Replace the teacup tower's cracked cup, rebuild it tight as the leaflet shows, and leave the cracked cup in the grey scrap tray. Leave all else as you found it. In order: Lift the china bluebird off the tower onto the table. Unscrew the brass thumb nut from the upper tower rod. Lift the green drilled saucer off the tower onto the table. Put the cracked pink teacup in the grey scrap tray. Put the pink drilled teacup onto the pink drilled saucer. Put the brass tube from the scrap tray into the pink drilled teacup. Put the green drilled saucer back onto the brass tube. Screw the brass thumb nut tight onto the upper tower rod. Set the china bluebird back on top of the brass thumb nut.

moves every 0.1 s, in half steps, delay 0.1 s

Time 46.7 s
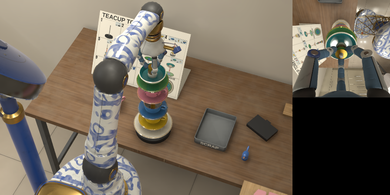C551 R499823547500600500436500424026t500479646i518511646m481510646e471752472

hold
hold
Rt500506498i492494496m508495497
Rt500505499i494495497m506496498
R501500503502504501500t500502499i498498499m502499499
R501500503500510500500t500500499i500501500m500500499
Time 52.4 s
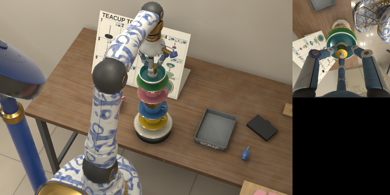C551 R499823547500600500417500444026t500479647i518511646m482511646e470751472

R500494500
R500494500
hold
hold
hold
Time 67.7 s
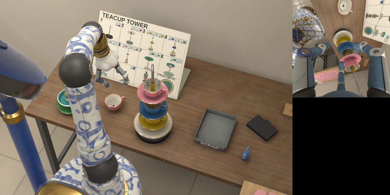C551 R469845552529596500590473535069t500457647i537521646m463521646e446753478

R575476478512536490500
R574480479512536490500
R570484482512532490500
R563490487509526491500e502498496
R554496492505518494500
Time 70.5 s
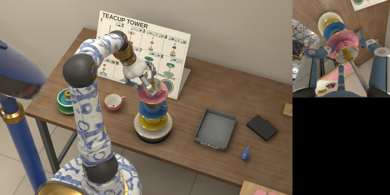C551 R493850547538593500593462500083t500474646i553531647m447530647e448753479

hold
R503502499
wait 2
Ri491494500m509495500
Ri485491500m515492500
Ri485491500m515492500
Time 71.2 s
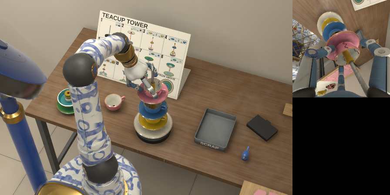C551 R494851547537593500593463500077t500474646i549528647m451528647e448754480

Ri487493500m512493500
Ri487493499m513493499
Ri486493498m514493498
hold
Ri487495498
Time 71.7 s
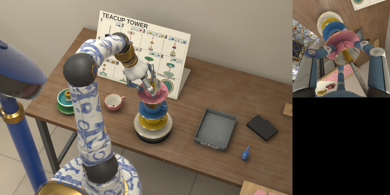C551 R494851547538593500593462499064t500474646i541522647m458522647e448753480

Rm514495498
Ri487496498
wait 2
R497490501
R497476501
R498454499
R500432500
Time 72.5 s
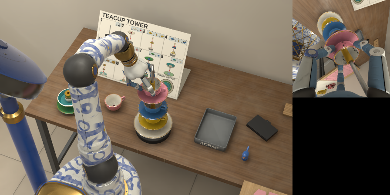C551 R494848547537593500593463500063t500473646i540520647m458521647e449752477

R500416500
R499410502
R499408502
R499410502
R499410502
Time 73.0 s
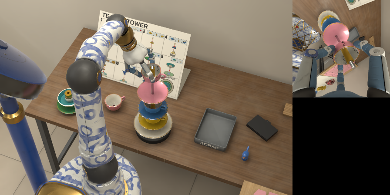C551 R494826547537593500593463499063t500473646i540520647m458521647e453750469

R501410503
R502422501
R506438501
R526464502500504500500
R550488503500510500500
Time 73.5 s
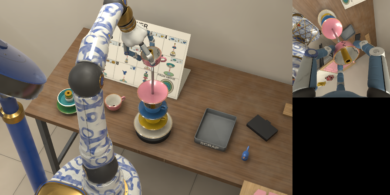C551 R495806547537593500593463499063t500473646i540520647m458521647e454749468

R573512506499518502500
R589528506501524503500
R597544505503528504500
R594556501501530503500e511528571
R585570501501530503500e513532572
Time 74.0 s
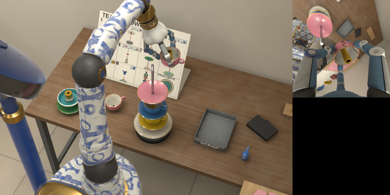C551 R516813548533594494592466481063t500473646i540520647m458521647e456754483

R575580503502530501500
R568586499502530501500
R564590497500530500500
R558594496500528500500
R556596495500528500500
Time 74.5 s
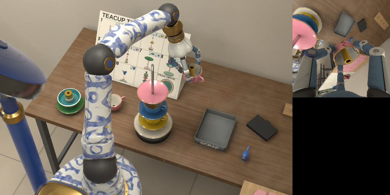C551 R535835548528595484584468457063t500473646i540520647m458521647e463765501

R552596495500528500500
R551596497500528500500
R549596496499528497500
R547598495499526497500
R545600496499526497500
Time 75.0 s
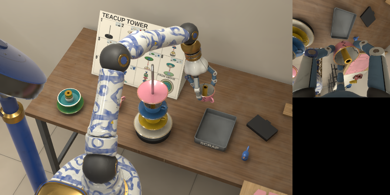C551 R548860547523594477570467437063t500473646i540519647m458520647e474781515

R542596497499526497500
R538584497499524497500
R531570496499518497500
R521550498499514497500
R514532498501508498500
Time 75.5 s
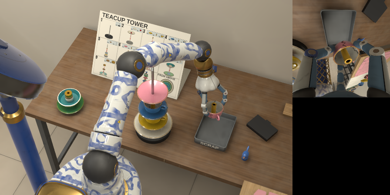C551 R558883546519594470555465424063t500473646i540519647m458520647e484797522

R507514499501504498500
R503504499
hold
hold
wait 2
R498500499
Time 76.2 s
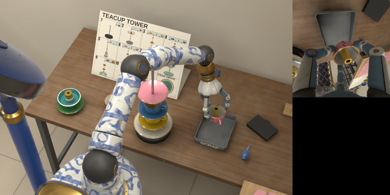C551 R560886546519593470553464423063t500473646i540519647m458520647e485799522

R497502496499500502500e509496496
R497502496e524484483
Re532478476
R501496503e528480476
R500496504501500498500e520486483
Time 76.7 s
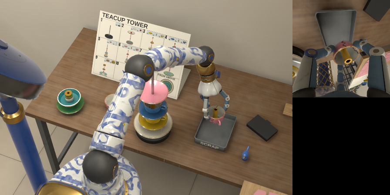C551 R559886546519593470553464423063t500473646i540519647m458520647e490795518

R500496504
hold
R500498500
hold
R501500498
R505512498500502500500
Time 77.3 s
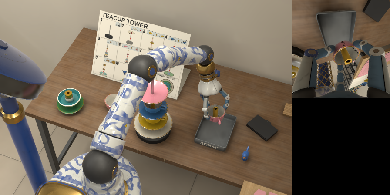C551 R559886546519593470553464423063t500473646i540519647m458520647e491795517

R511524497500506500500
R517536498498510499500
R517540498498510499500
R517538498
R513528497501502498500
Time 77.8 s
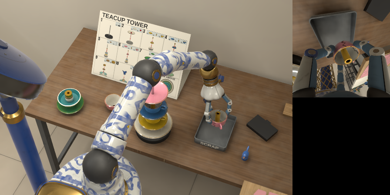C551 R563895546517593468547463420063t500473646i540519647m458520647e495803519

R505516498
R502504501
hold
hold
R500502500502500501500
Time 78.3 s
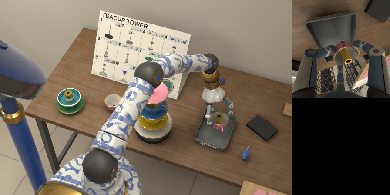C551 R564897546518593468547464420063t500473646i540519647m458520647e496805519

R503506499505500503500
R505522498509500505500
R505538498508500506500
R504546500506500505500
R503540499504500502500
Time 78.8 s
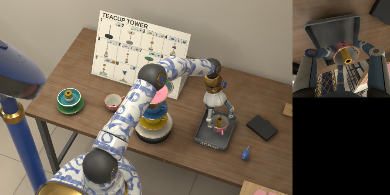C551 R565905546514595473548470418063t500473646i540519647m458520647e500807518

R500528500
R498516499
hold
R500502500
hold
hold
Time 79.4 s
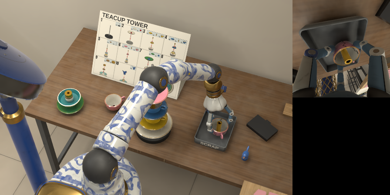C551 R565909546514595474548470418063t500473646i540520647m458521647e500810518

Ri510506500m490506500
Rt500500501i515508500m485508500
Ri515508500m485508499
Ri513508498m488507498
R498500499i504503500m497502500
Rt500500499i500501500m501499500
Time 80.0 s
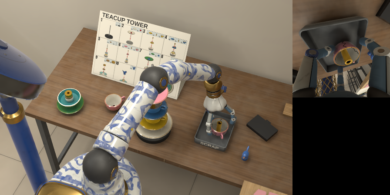C551 R565909546514596474548470417088t500473647i557529647m442530646e500810518

R500500500i498498501m503498501
Ri498498500m503499500
Ri498500500
Ri498501500m502501500
Ri499502500m501502500
Rm501502500
R500498500
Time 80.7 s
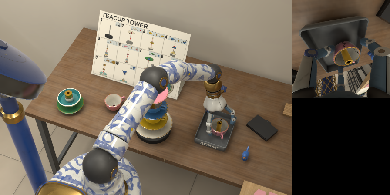C551 R565909546514596474548470418084t500473646i554530647m446530647e500810518

R498490504
R496476507
R495452509
R495432509
R491426509500498500500
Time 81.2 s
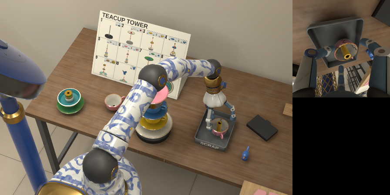C551 R564900547514596474548471418084t500473646i554530647m446530647e498805518

R484430514500496500500
R462438534502486501500
R439448552502474501500
R423458566502466501500
R417468570502466501500
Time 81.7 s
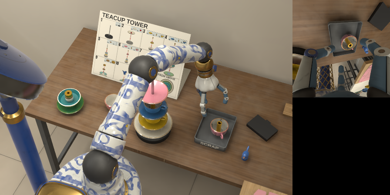C551 R552885558518596479562472426084t500473646i554530647m446530647e489794518

R416476571501464498500
R414482571501464498500
R411484573501464498500
R412488571501466498500
R406492564499464497500
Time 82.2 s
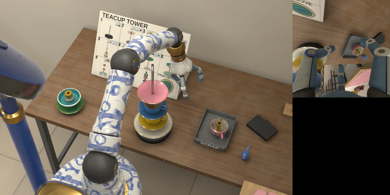C551 R530880577526596487582471450084t500473646i554530647m446530647e474790521

R402498555499464497500
R397504544499470497500
R392510535499476497500
R390516522499480497500
R388520512499480497500
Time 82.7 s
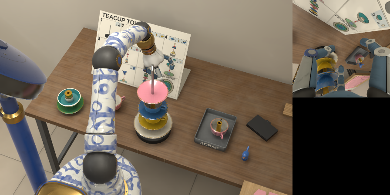C551 R502882587531595493591468473084t500473646i554530647m446530647e459789522

R391524502499482497500
R389528492499482497500
R393530485497484496500e445492490
R392534478497484496500
R395536473497484496500
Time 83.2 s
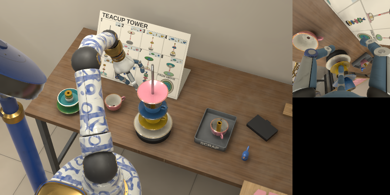C551 R473889585535594497593465488084t500473646i554530647m446530647e443787520

R399536468499482497500
R411534468498486499500
R425530470498490499500
R447522480498494499500
R467512485500496500500
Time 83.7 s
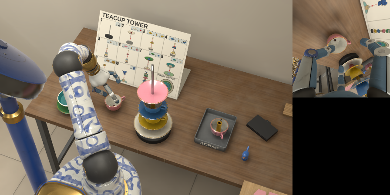C551 R452898578538593500593462499084t500473646i554530647m446530647e430788516

R486506493
hold
hold
hold
R502506501
R502516501
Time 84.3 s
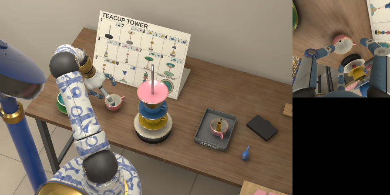C551 R450898577537593500593463500084t500473646i554530647m446530647e429788516

R500530500
R500540500
R500542500
R502536501
R504526500
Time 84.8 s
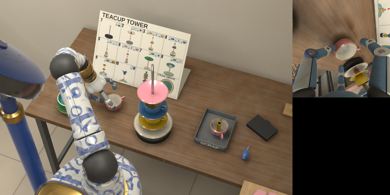C551 R450907577537593500593463500084t500473646i554530647m446530647e427794519

R507516499500500500500
R505508498
hold
hold
hold
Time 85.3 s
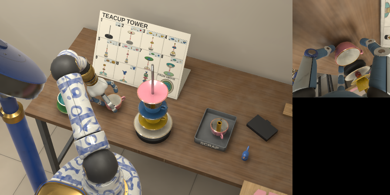C551 R451911577538593500593462500084t500473646i554530647m446530647e428796520

Ri485492500m515492500
hold
Ri485492500m515492500
Ri487493499m512493499
Ri485493498m513493499
Ri485495498m514494499
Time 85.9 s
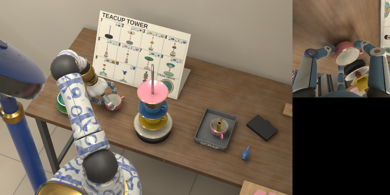C551 R451910577538593500593462500064t500473646i541521647m459522647e428795520

Rm514496499
Rt500502501
Ri486497498m513497498
Rt500503500
hold
hold
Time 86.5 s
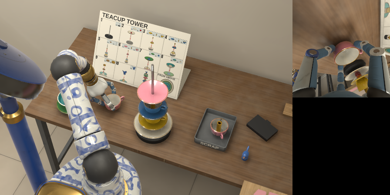C551 R451910577538593500593462500063t500474647i541521647m459521647e428795520

R500490500
R500476500
R503452499500502500500
R505430498500506500500
R511410497501514503500
R516398495501522503500
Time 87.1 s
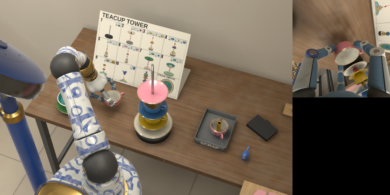C551 R452899577537593499593463497063t500474647i541521647m459521647e430786515

R524394492501528503500
R527392491498530504500
R528392490498530504500
R531394489499528502500
R531394489500528500500
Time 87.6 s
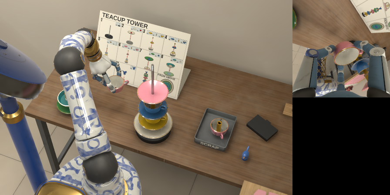C551 R458871574532594491590466474063t500474647i541521647m459521647e437774507

R532394490500530500500
R533396488497528501500
R533398488497528501500
R534396486498526499500
R537398485498524499500
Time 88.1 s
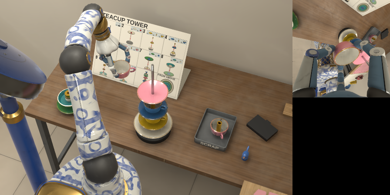C551 R466843571528595483581467452063t500474647i541521647m459521647e443767502

R541400481498524499500
R544402480496524498500
R548406473496524498500
R552412468496524498500
R564422459497524496500
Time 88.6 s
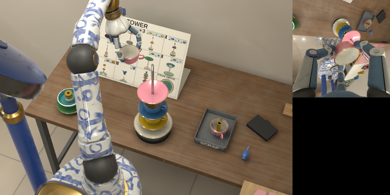C551 R478818565524594476569466436063t500474647i541521647m459521647e449765500

R569438453497522496500
R567466449496518498500
R560488452496514498500
R543502464
R524506479499504497500
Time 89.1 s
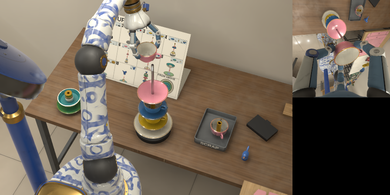C551 R494807552521593470557464426063t500474647i541521647m459521647e455761495

R511504492
R504500497
hold
hold
R500500500
R500504500
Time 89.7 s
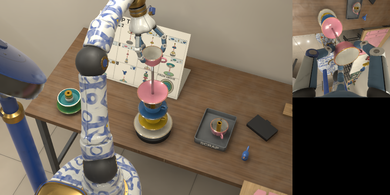C551 R496808550521593470556463425063t500474647i541521647m459521647e455760494

R501508498
R501508498501500503500
R501510498
R500510500500500500500
R498510499
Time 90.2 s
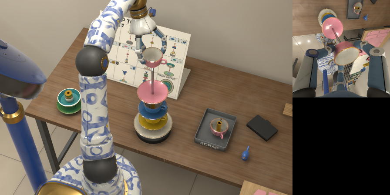C551 R497810550520593470556464425063t500474647i541521647m459521647e455760494

R500510500
R500508500
R500504500
hold
hold
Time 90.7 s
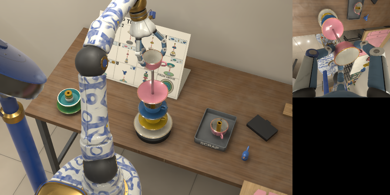C551 R496812550521593470556464425063t500474647i541521647m459521647e455760494

R500510500
R500522500
R500544500
R500564500
R498580499
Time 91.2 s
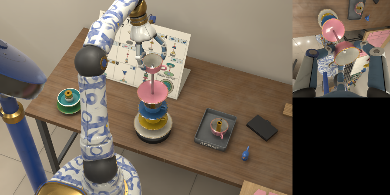C551 R497821550521593470556464425063t500474647i541521647m459521647e454760494

R498588499
R500590500
R501588498
R501578498
R501566498
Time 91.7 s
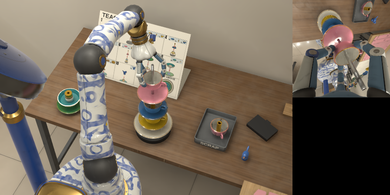C551 R497844550521593470556463426063t500474647i541521647m459521647e453763498

R498544499
R498524499
R501510498
hold
R500500500
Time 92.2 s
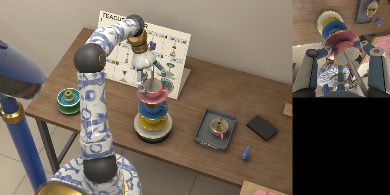C551 R496851550521593470556464425063t500474647i541521647m459521647e452764500

hold
Rt500497500i510506500m490506500
Rt500496500i515508500m485508500
Rt500495500i515508499m485508499
R500500500t500499500i515509498m486509498
Rt500502500i509507499m491507499
Rt500504500m495505500
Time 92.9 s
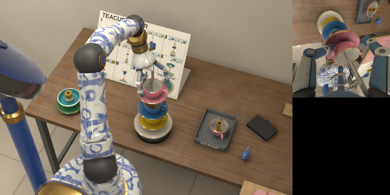C551 R496851550521593470556464425095t500470647i560533646m440533646e452764500

Rt500503499
Ri500501500m500501500
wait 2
R498490504t500501500i495498500m505498500
R495476506i490495500m510495500
R495454506i489494500m511494500
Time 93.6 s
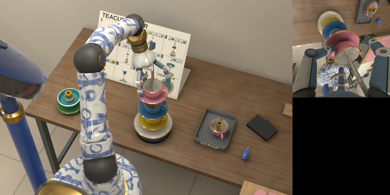C551 R496849551521593470556464425089t500474646i557533647m443533646e452764500

R496432507i489494500m511494500
R499414506501494503500i489494500m511494500
R503402504501488507500i489494500m511494500
R513398502501482512500i490494500m510494500
R524404506503476513500i490494500m510494500
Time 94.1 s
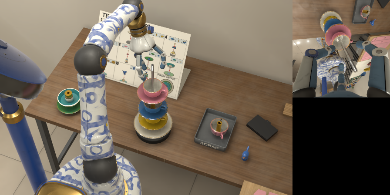C551 R496827552519594473563467430064t500474646i540524646m460524646e455760494

R538428509503474513500i490494500m510494500
R551458510502476510500i490494500m510494500
R568500512502476510500i490494500m510494500
R579534512503474513500t500501500i499499500m501499500
R583560509504470513500t500505499i496498499m504498499
